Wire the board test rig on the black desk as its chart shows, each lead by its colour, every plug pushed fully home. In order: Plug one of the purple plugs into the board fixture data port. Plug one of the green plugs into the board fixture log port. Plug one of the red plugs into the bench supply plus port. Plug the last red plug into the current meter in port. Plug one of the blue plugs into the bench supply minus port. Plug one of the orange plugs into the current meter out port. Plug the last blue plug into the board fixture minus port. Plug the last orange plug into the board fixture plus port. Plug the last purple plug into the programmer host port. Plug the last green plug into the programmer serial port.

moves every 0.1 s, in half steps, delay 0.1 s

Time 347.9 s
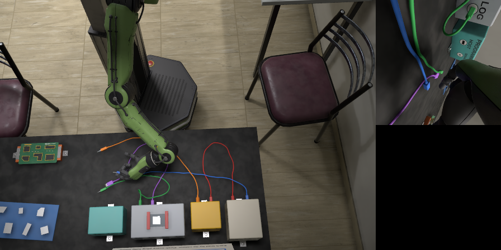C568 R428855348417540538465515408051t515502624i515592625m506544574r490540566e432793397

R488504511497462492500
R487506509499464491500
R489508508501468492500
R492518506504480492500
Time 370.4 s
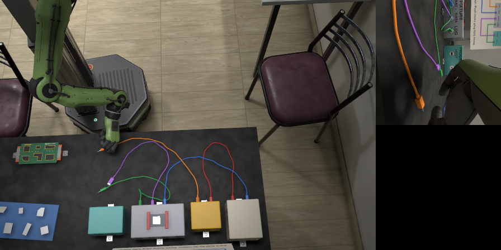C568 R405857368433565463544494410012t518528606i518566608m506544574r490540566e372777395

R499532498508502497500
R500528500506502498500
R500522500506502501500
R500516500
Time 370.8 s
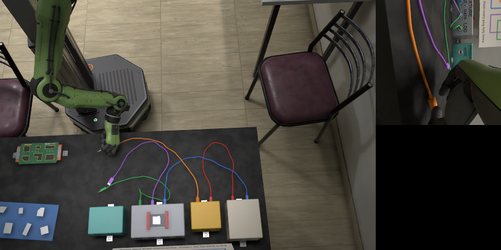C568 R405864368434567467543498410012t518528606i518566608m506544574r490540566e371781398

R500514500504500499500
R500508500502500499500
hold
hold
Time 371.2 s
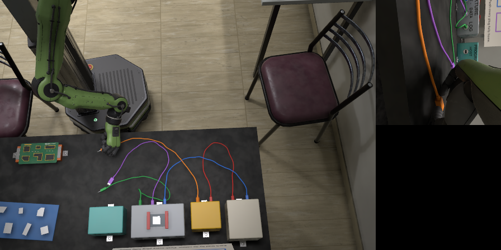C568 R405866368434568469542500409012t517528606i517566608m506544574r490540566e371782399

Rt501504500i501496500
Rt501505500i501495500
R498504501
Ri500495500
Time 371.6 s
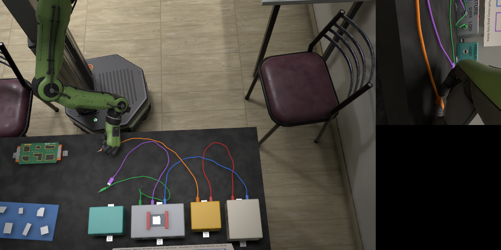C568 R405866368434568469542500409007t517532606i518564608m506544574r490540566e371782399

Ri500495500
Rt500501500
Rt500502501i501494500
Rt500503501
Rt500503500
R498502501i501494500
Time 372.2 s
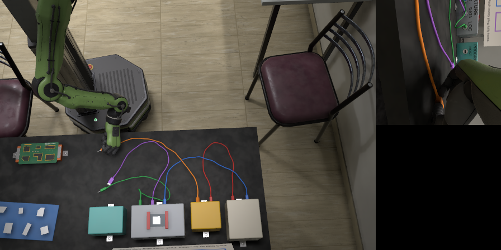C568 R405866368434568469542499409003t517535607i518561608m506544574r490540566e372782399

R500490503498498501500t501502500
R501476502496496501500t501500499i501496498
R508458501491494501500t502508494i502491493m500500498r500500498
R518450504491492501500t501511493i502491493m500500497r500500497
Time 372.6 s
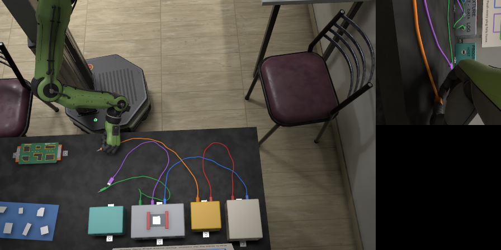C568 R405863368434568467543498410001t517535607i519558609m506544574r490540566e371780397

R533448508496482501500t501508496i501493496m500500497r500500497
R544454510502472499500t501510496i501492496m500500497r500500497
R553464511507466500500m500500497r500500497
R558472512510464500500m500500497r500500497
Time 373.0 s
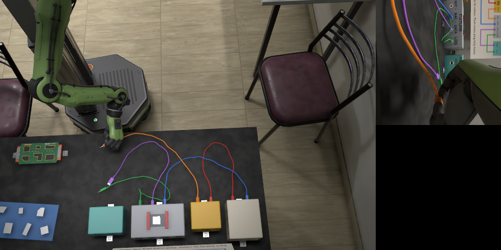C568 R411853369439567457554496416000t518536606i519557608m506544570r490540562e374773392

R563480511512464499500
R567486513512466499500t501509495m500500497r500501497
R565490514512466499500
R567494513512466499500m500500497r500501498
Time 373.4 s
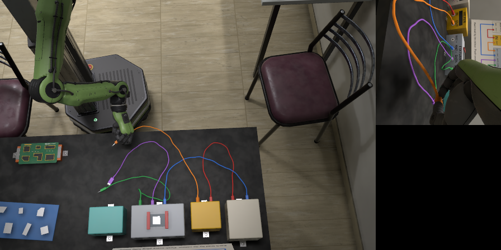C568 R424849371451570448574501432000t518536606i519558608m506544567r490540559e379765387

R569496514512464499500t501510494i502490494m500500497r500501499
R572498514512466499500t501509495i502491495m500501498r500501499
R573500516510464500500t501510494i502490494r500501499
R575500514508464501500t501512493i501488493r500501499
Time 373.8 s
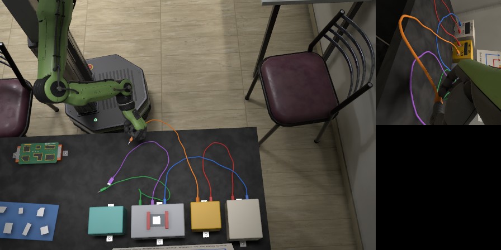C568 R440848373465575444588506453000t518536606i519558608m506544563r490542557e385761385

R578498515508464501500t501514492i501487492
R581500515506464501500t502516490i503485490
R585498517503464500500t502518489i503483489
R587494518502464499500t503519488i502481487
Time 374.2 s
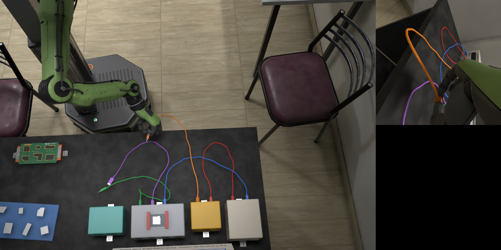C568 R456848377479578441597509478000t518536606i521557608m506545563r490543556e388763386

R586492516498466497500
R581490515496470495500
R563488511496482495500
R542488506
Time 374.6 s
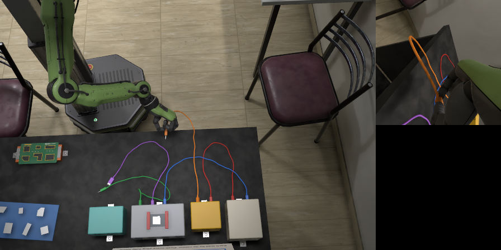C568 R474848380495577437600508501000t516536606i518558609m506545563r490543556e390772390

R521494505499498498500t504518489i504483488m500500499
R508496501t503513492i503486491m500501499r500501499
Rt503509495i502490494m500501498
Ri502491494m500500499
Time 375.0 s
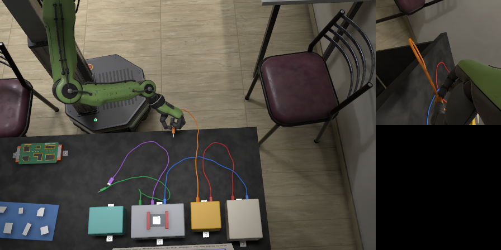C568 R480846381498576435600506505000t517536606i518558609m506545562r490543555e392776392

hold
Rt501509495m500500501r500499501
hold
B500500497
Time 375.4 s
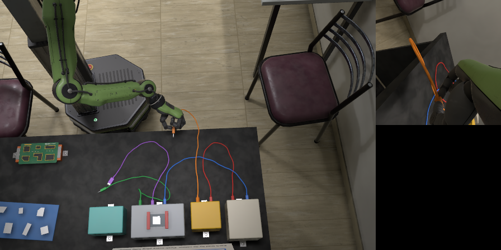C568 R480846381498576435600506505000t518536606i519558608m506545562r490544555e392776392

B500500487
B500500473
R497500500 B500500458
R496500498 B500500446
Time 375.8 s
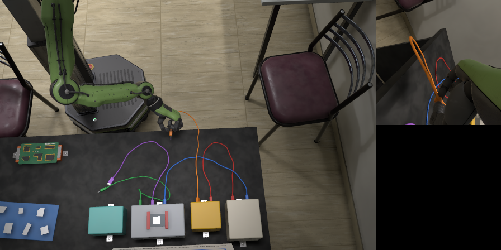C568 R476846377496576435600506501001t518536606i519558608m506546562r490543556e388776391

B500500436
R499498498 B500500429
B500500424
R497498500 B500500423
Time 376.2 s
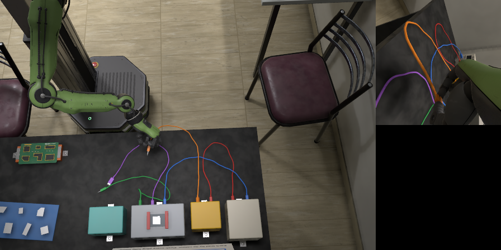C568 R451846359485576437598506484001t518536606i519558608m506546562r490543556e368775389

B500500424
R500500500 B500500427
R501500502500502500500 B500500434
B500500444
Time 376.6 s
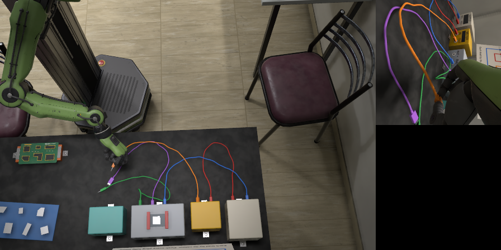C568 R417846344471576442593506463001t518536606i519558608m506546562r490543556e343775390

R503498500500500500500 B500500455
B500500468
R503498500 B500500483
R503500500 B502500496
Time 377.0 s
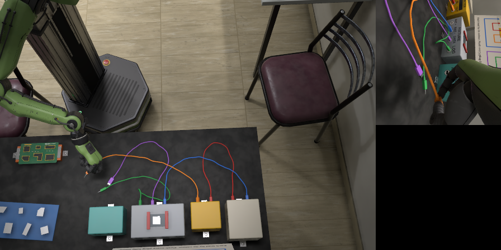C568 R395846338464577447586506450001t518536606i519558608m506546562r490543556e328775395

R506500501 B511500504
B523500508
B536500512
B547501515
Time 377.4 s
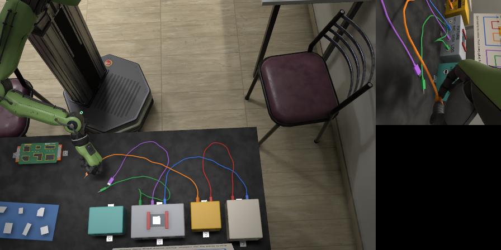C568 R399846337464576447586506450001t518536606i519558608m506546562r490543556e332776393

B556501518
B562501519
B566501519
R501500502 B568501521
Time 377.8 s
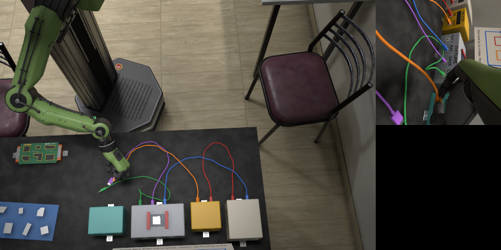C568 R428846331466576445588506454001t518536606i519558608m506546562r490543556e358776384

B567501520
B564501520
R498498501 B558501518
B550501515
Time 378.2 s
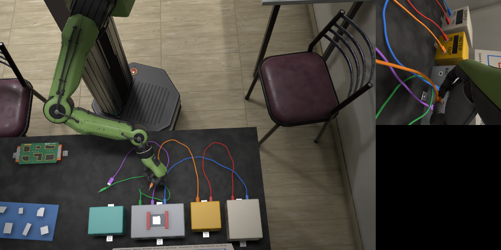C568 R464846325469576443591506459001t518536606i519558608m506546562r490543556e390776375

B539501511
B527500507
R496498501 B515500503
hold
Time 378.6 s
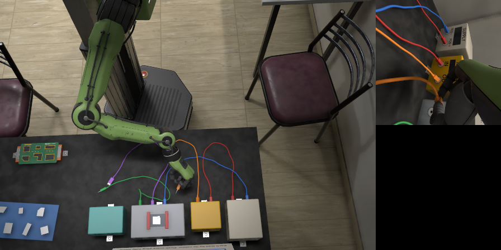C568 R487846323471576442592507462001t518536606i519558608m506546562r490543556e411776369

hold
hold
hold
hold
